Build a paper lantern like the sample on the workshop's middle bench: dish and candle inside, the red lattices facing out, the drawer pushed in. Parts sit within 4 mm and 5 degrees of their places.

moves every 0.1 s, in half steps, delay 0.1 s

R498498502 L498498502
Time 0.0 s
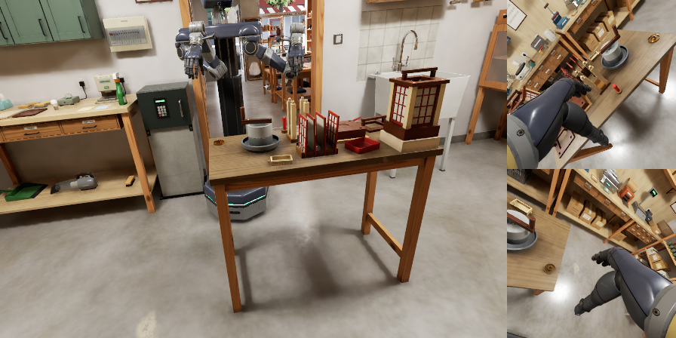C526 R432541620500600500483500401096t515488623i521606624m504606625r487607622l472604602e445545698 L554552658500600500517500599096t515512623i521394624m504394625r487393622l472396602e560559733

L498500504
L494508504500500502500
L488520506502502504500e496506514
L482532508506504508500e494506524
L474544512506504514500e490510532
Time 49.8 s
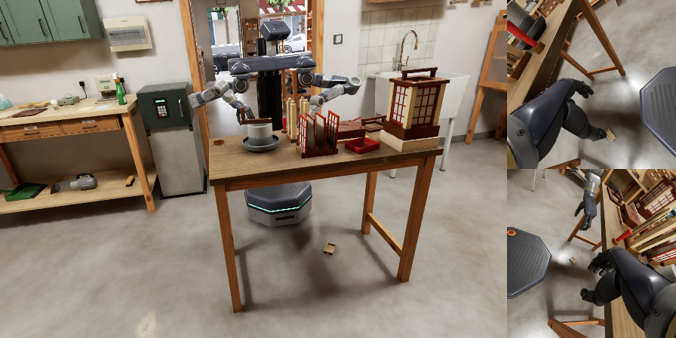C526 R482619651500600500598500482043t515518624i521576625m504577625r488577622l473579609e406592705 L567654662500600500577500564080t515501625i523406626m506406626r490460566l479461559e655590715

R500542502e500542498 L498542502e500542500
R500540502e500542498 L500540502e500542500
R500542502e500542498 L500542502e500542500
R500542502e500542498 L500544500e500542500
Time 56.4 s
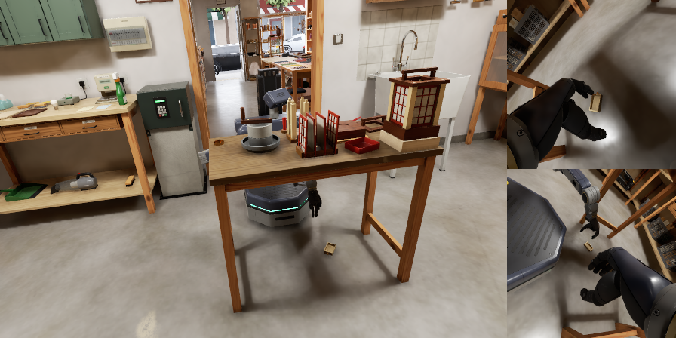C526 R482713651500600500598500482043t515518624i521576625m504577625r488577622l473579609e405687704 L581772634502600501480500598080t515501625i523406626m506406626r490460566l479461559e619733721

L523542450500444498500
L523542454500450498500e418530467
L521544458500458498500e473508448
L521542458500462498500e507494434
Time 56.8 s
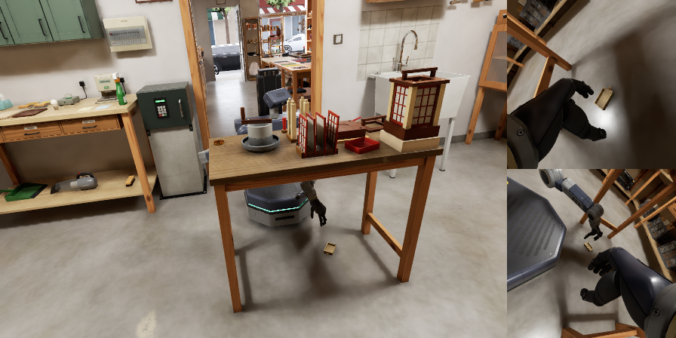C526 R482713651500600500598500482043t515518624i521576625m504577625r488577622l473579609e405687704 L586782624502600503442499582080t515501625i523406626m506406626r490460566l479461559e603740713

L523542454498464498500e513488426
L525552446498464498500e511480416
L527562440500464498500e505474406
L527564440500472500500e497472412
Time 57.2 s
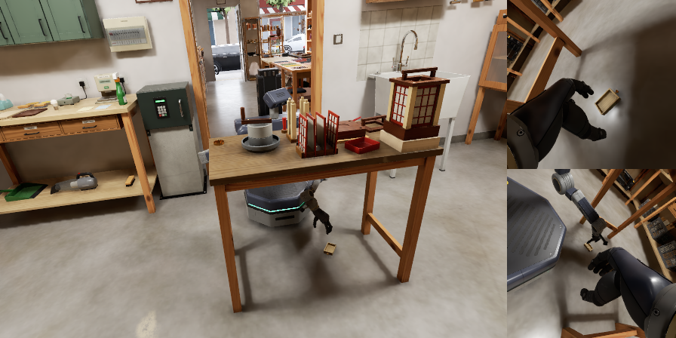C526 R482713651500600500598500482043t515518624i521576625m504577625r488577622l473579609e405687704 L591793613503600504422500562080t515501625i523406626m506406626r490460566l479461559e606736695

L525562446498480500500
L521554456498488500500
L514542468
L510524484
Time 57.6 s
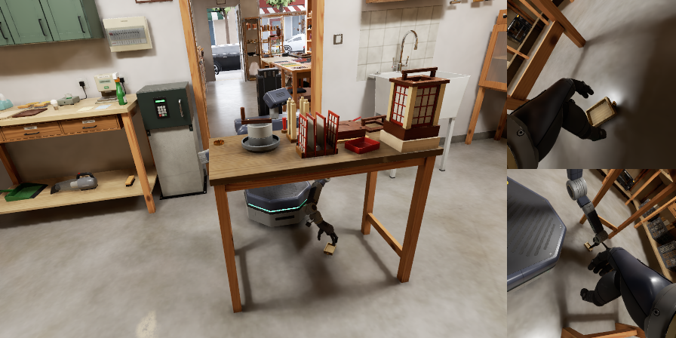C526 R482714651500600500598500482043t515518624i521576625m504577625r488577622l473579609e405687704 L596806602503600505414500551080t515501625i523406626m506406626r490460566l479461559e603731681

hold
hold
hold
hold
hold
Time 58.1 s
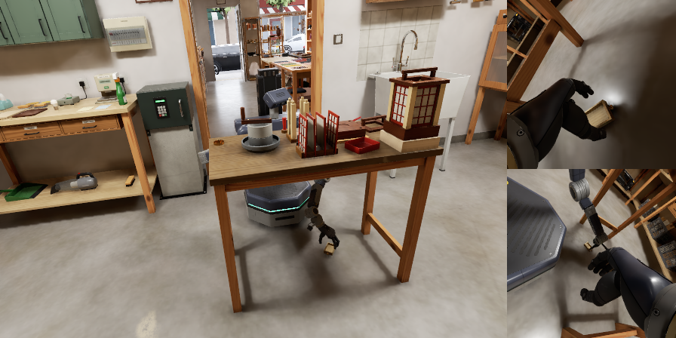C526 R482714651501600500598499482043t515518624i521576625m504577625r488577622l473579609e405687704 L597808601503600504414500551080t515501625i523406626m506406626r490460566l479461559e602731681

L498500500
L498500498
hold
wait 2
L510512498t500496500i500503500m500504500
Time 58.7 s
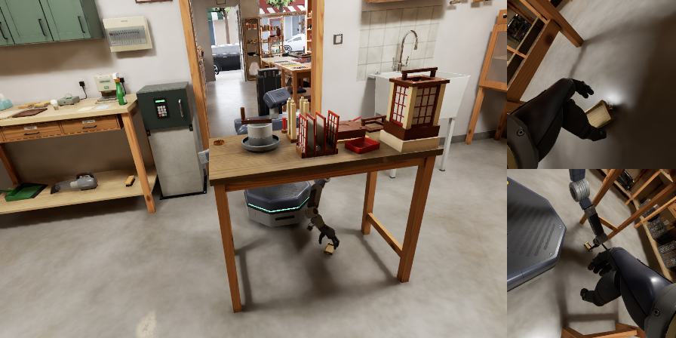C526 R482714651501600500598499482043t515518624i521576625m504577625r488577622l473579609e405687704 L597809601503600504414500551080t515501625i523406626m506406626r490460566l479461559e602731680

L518526498500498502500
L514536498t500496500i500503500m500505500
L506540500500500500500t500496500i500503500m500505500
L502538500t500496500i500503500m500505500
